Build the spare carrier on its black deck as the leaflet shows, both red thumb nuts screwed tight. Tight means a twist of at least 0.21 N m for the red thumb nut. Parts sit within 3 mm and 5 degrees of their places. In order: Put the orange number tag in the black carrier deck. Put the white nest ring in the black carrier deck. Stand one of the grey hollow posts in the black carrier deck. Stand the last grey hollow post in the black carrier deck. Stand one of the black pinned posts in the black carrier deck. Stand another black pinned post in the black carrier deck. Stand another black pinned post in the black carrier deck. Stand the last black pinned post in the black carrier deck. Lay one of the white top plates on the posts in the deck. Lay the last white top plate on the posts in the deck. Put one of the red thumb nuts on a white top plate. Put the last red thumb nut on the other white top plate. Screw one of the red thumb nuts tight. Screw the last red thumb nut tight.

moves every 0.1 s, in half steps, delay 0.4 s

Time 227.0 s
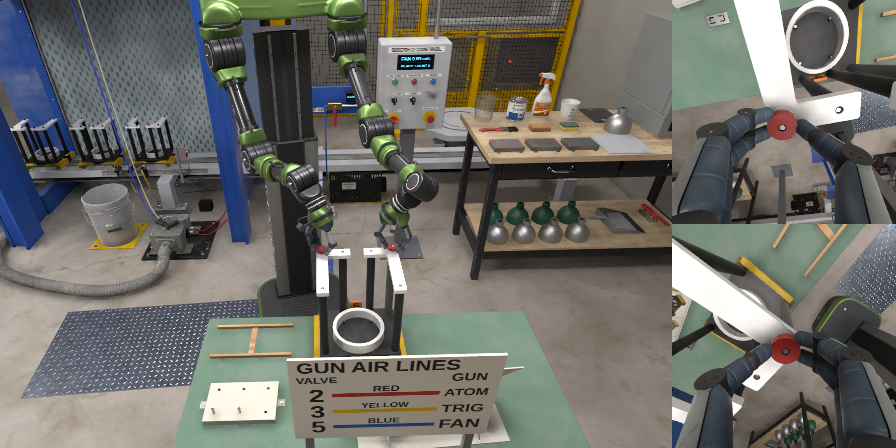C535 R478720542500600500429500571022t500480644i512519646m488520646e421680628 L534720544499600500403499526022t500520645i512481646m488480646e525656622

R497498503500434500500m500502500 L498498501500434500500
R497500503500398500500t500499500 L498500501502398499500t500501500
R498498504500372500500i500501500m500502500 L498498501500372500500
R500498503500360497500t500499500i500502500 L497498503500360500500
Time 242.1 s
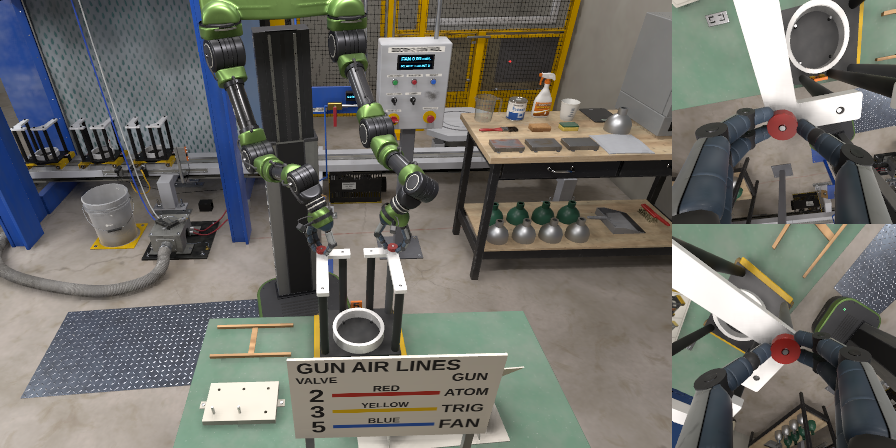C535 R478720542500600500429500570024t500479645i512520646m488520646e421680627 L534720544500600500403500525024t500521645i512480646m488480646e525656622

R498498504500398500500t500499500m500501500 L497500503500400500500
R498498504499372498500i500502500m500502500 L497500503500372500500
R501498504500360497500t500499500i500502500 L497498503500360500500
R500498503500354497500 L497496503498356501500
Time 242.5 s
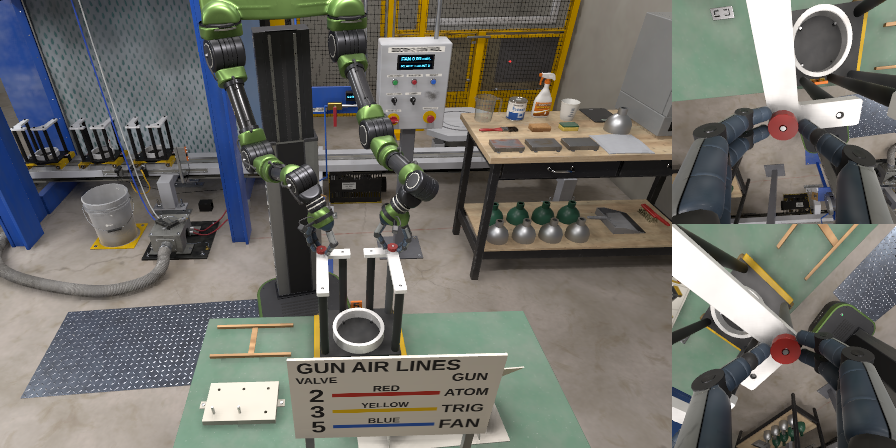C535 R478720542499600500418499558029t500476645i512522646m488523646e421679626 L535720544500600500400500509029t500524645i512478646m488477646e525659625

R500496503502352496500t500499501 L497496503497356500500t500501500i500499500m500499500
R500496503502352496500 L497498503497356500500
R498496504503362497500 L496498501497364500500
R500496506502400499500 L497496500497402500500t500501500
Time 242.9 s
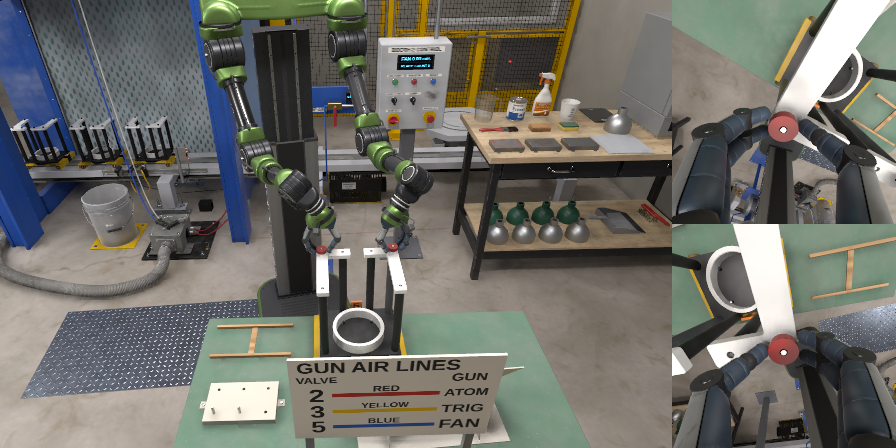C535 R478720542499600500401499486032t500475645i512524646m488524646e422673617 L535720544501600501421501439030t500524645i512477646m488477646e521672636

L497496500497446500500
R500496506502478499500 Li500499500
L497498503499494498500
Ri500501500
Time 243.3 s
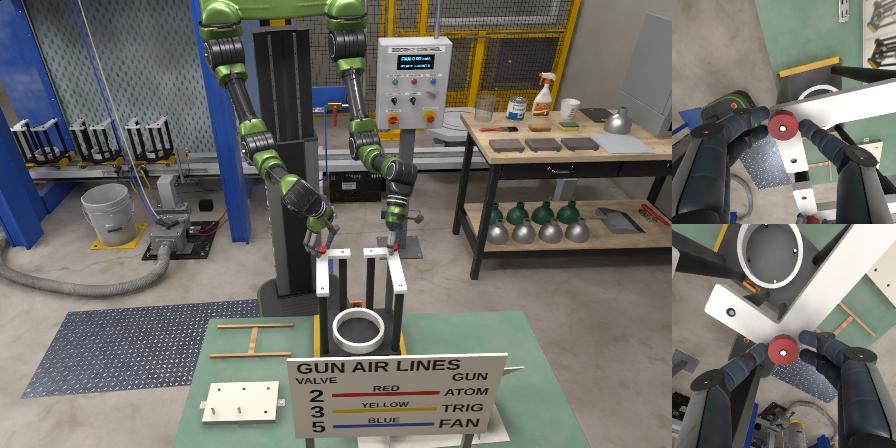C535 R478720542500600500439500421033t500474646i512524646m488524646e428660606 L535720544500600501484501401032t500525645i512476646m488476646e516679644

hold
hold
R497498503500504500500t500505500i500495500m500495500 L500498503500504500500t500496500i500504500m500505500
R497498503498508501500i500495500 L500498503500506500500
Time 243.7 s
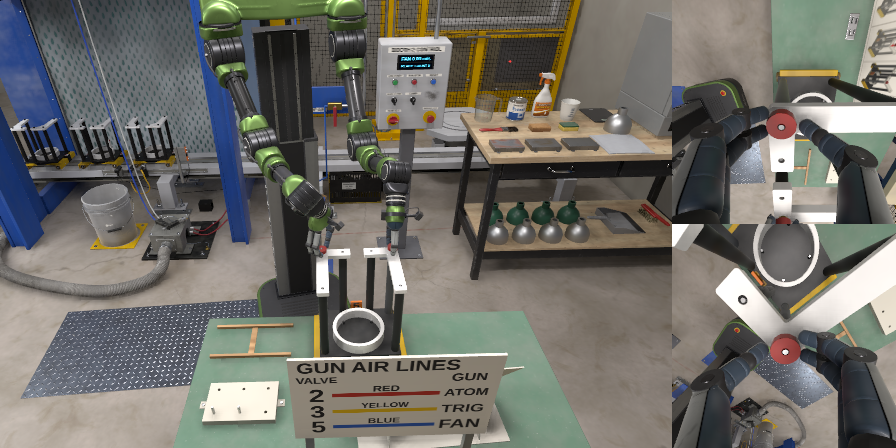C535 R478720543501600500447501415033t500474646i512524646m488524646e429658605 L534720543500600500494500400033t500525645i512475646m488476646e515679644

R497498503498512501500t500505500m500495500 L500498503500512500500t500496500i500504500
R497498503500524500500t500502499i500499500m500499500 L498498504500522500500t500496500i500504500m500499500
R498498501500560500500t500507497i500496498m500496498 L497498503500560500500t500498499i500502499m500503499
R499498498500600500500t500513495i500491497m500491497 L497498503502600499500t500494498i500505499m500507498
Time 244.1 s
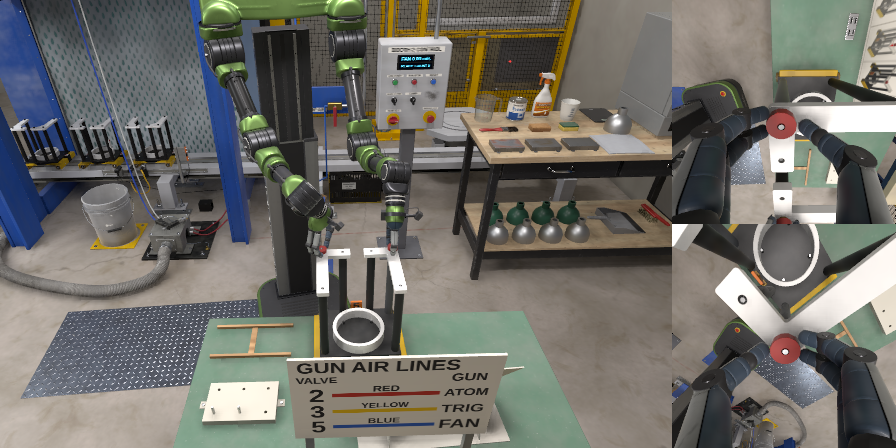C535 R478720543500600500445501416027t500477646i512522646m488521647e429658605 L535720543500600500492500400028t500523645i512478646m488478647e515679644

R499498498500630500500t500516494i500489496m500489496 L497498503500628500500t500490496i500507498m500509497
R497498500499644498500i500491497 L497498503498642501500
R497498500499648498500t500516494i500491497m500490497 L497498503500646503500t500489496i500507498m500508498
R497496500499650498500 L497498503500648503500t500487495i500508497m500509497
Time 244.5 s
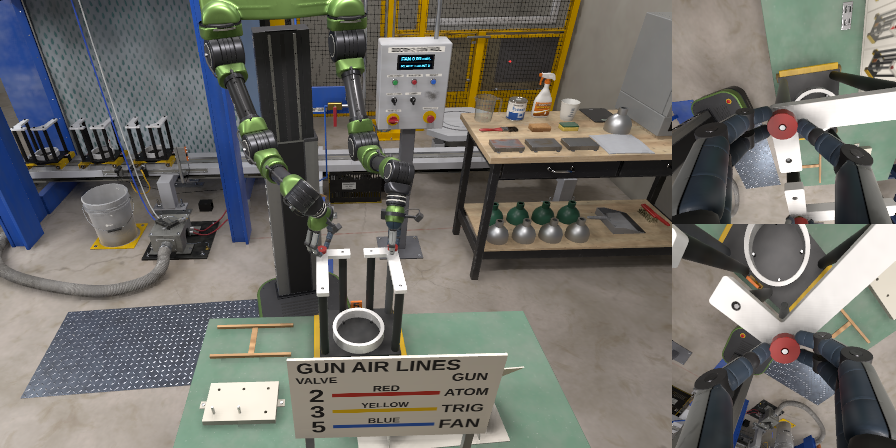C535 R478720543499600500424500435023t500479645i512519646m488519646e426664609 L535720544501600501465501406025t500521645i512479646m488480646e517678643

R497496500499650498500 L497496503500648503500t500486495i500509497m500510497
R497496500496644498500 L498496504500640503500
R497496500496604498500 L498496504500602503500
L498496504501558502500
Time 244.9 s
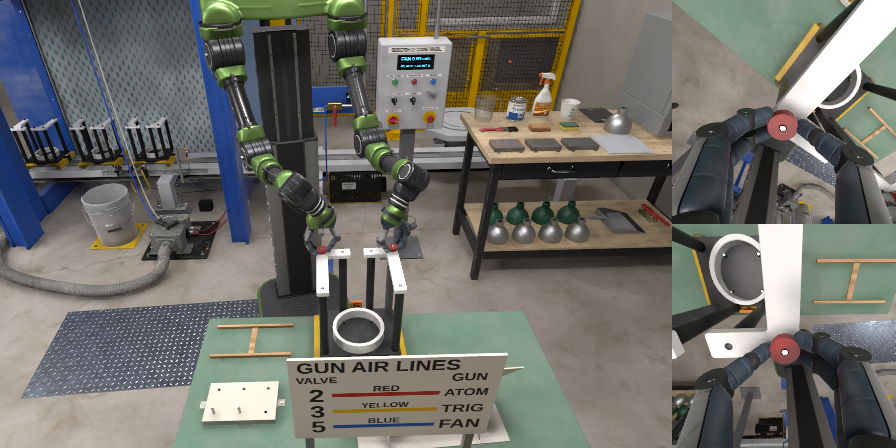C535 R478720542499600501401499511022t500479645i512519645m488519646e421675620 L534720544501600500408501461023t500521644i512481646m488481646e523669633

L497496503
hold
hold
hold
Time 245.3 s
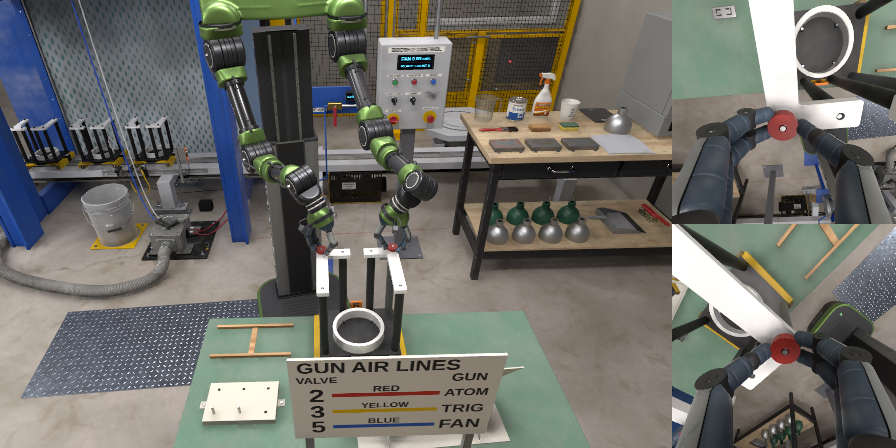C535 R478720542500600501427500569022t500479645i512519646m488519646e421680627 L534720544500600499403500523023t500521644i512481646m488481646e525657623

R497496500500498500500t500507498i500495499m500494499 L497496503500496500500t500493498i500504499m500505499
R497496500500494500500t500499500i500499500m500499500 L498496501500492500500t500501500i500501500m500501500
R496498501500484500500t500498500i500501500m500501500 L498496501500484500500t500502500i500499500m500499500
R497498503499470498500t500497500i500502500m500502500 L498498501500470500500t500503500i500497500m500497500
R497498503500434500500i500502500m500503500 L497498503502434499500t500501500
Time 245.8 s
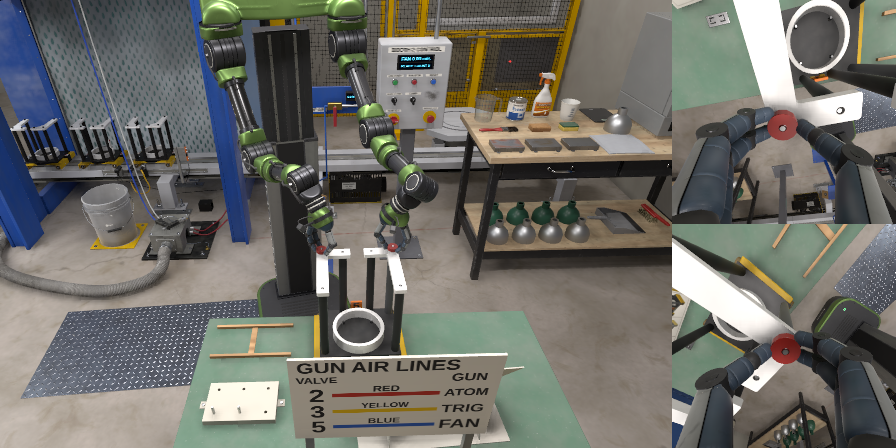C535 R478720542500600500429500570022t500480645i512519646m488519646e421680628 L534720544500600500403500526023t500520644i512481646m488481646e525656622

R498498504500398500500 L497498503500398497500
R500498503500370500500 L497498503500372500500
R500498503500358497500 L497498503498360501500
R500496503500354497500 L497498503498356501500m500499500
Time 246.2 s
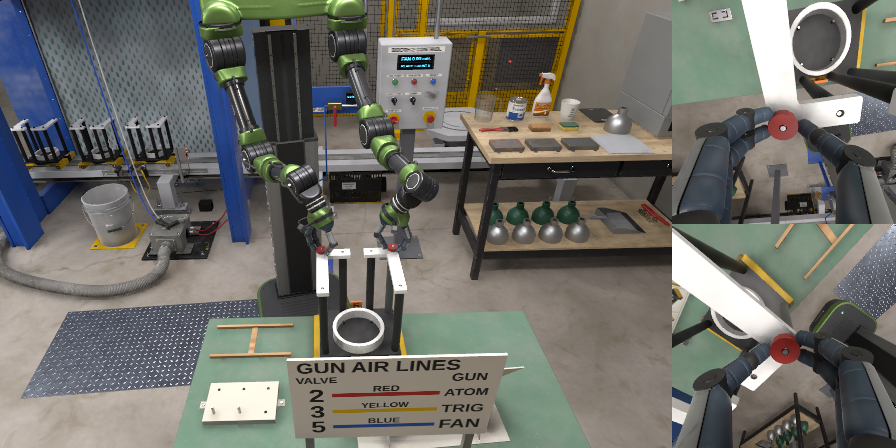C535 R478720542500600500422500562027t500477645i512521646m488521647e421679626 L534720544500600500401500515028t500524645i512479646m488478646e525659625

R500496503502354496500 L497498503497356500500t500501500i500499500
R498496504502354496500 L497496503497356500500m500499500
R498496504503362497500 L498496501497364500500i500499500m500499500
R500496506503400497500t500501499 L497496500497402500500t500501500i500499500
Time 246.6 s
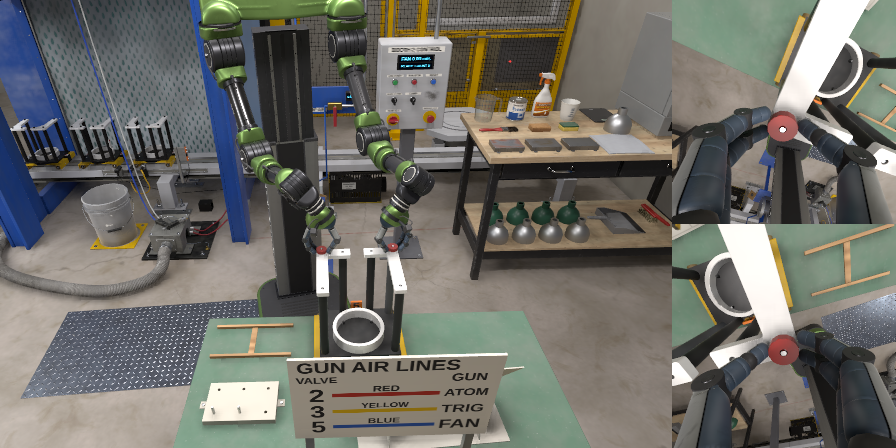C535 R478720542499600500400499496030t500476645i512522646m488523647e422673617 L535720544501600501415501447029t500524645i512477646m488477646e521672636

R500494506502444499500 L497496500497446500500t500501501
hold
L497498503499494498500
hold
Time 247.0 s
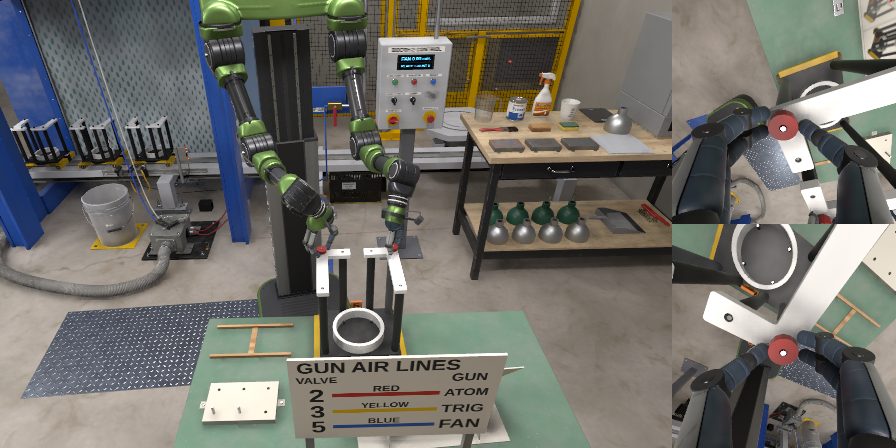C535 R478720542500600500434500425030t500475645i512522646m488523647e428660606 L535720544500600501478501402031t500525645i512476646m488476647e516679644

hold
R497500503500504500500t500502501i500496500m500495500 L500498503500502500500t500495500i500504500m500505500
R498500504500508500500 L500498503500506500500
R498500504500512500500t500502501 L500498503500512500500t500495500m500505500
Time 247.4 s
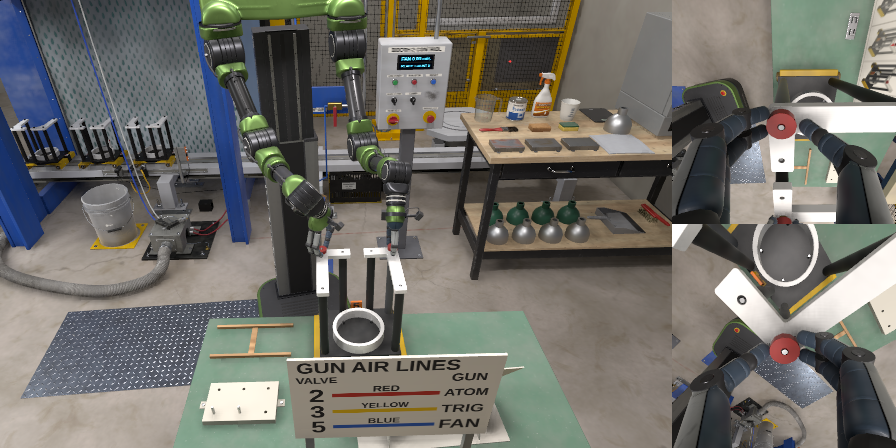C535 R478720543500600500446500416029t500476644i512522646m488523647e429658605 L535720543500600500493500400033t500526646i512476646m488476647e515679644

R498498504500522500500t500503499i500498499m500497499 L497498503500524500500t500499500i500500501m500501500
R498500501500560500500t500511496i500491497m500491496 L497498503502560499500t500492497i500505499m500506498
R498500501500600500500t500518492i500486495m500485494 L497500503502600499500t500486494i500511496m500511496
R498498501500630500500t500518492i500486495m500485494 L497498503500628500500t500483493i500513495m500513495
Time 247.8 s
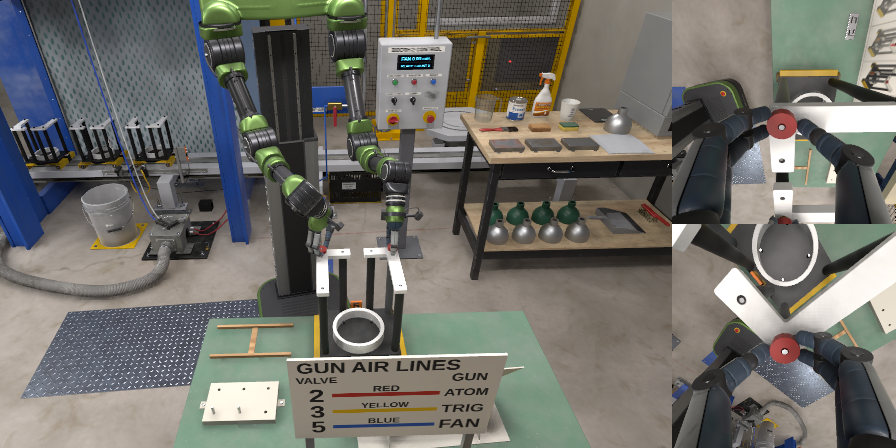C535 R478720543500600500444500417026t500477645i512520646m488521647e428659605 L535720544500600500492500400026t500522646i512478646m488479647e515679644

R498498501499644498500t500520492i500485495m500484495 L498498504498642501500t500485494i500511496m500511496
R498496501499650498500 L498496504497646503500t500484494i500512496m500513496
R498496501499650498500 L498496504500648503500t500483493
R498496501499650498500 L500496503500650503500i500513496
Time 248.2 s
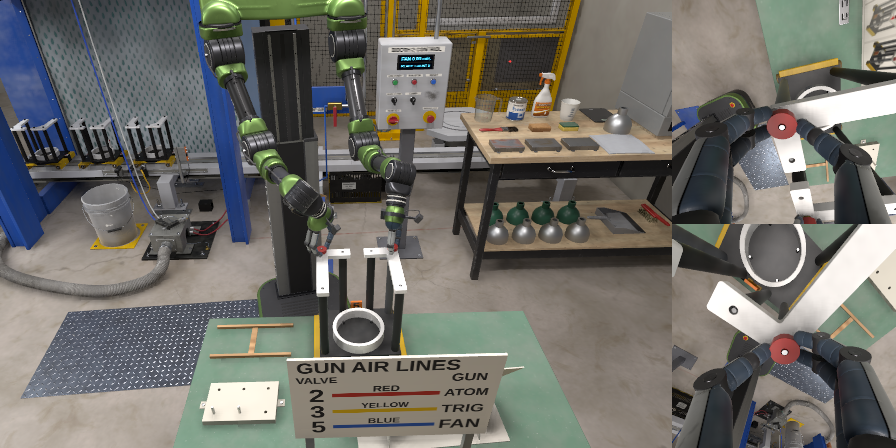C535 R478720542499600500418500442022t500479644i512518646m488519646e424667612 L534720544501600501456502410023t500520645i512480646m488480646e518676641

R498498501497642497500 L500496503500642503500
R498496501496604498500 L498496504501604504500
R498496501496558498500
Rt500518493i500487495m500485494 L497496503501524502500
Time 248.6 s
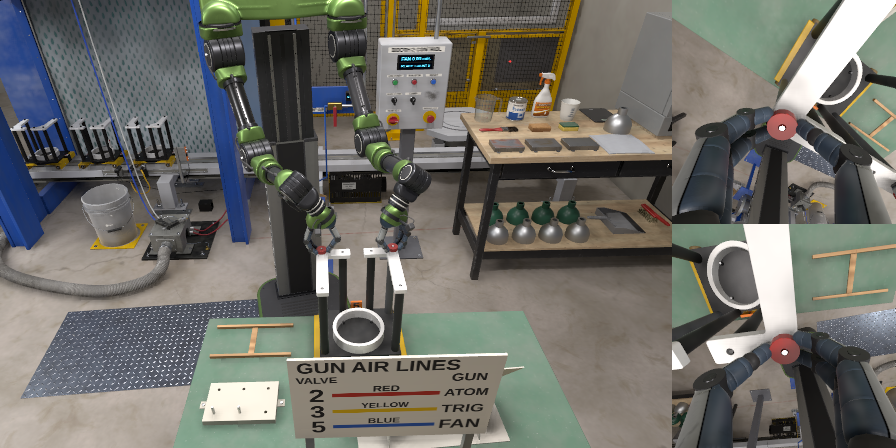C535 R478720542499600501402499522021t500479644i512518646m488518646e421677623 L534720544501600500405502470022t500520645i512480646m488481646e524666630

hold
hold
hold
R498498501500500500500t500509497i500494498m500492497 L498496501500498500500t500491497i500506498m500506498
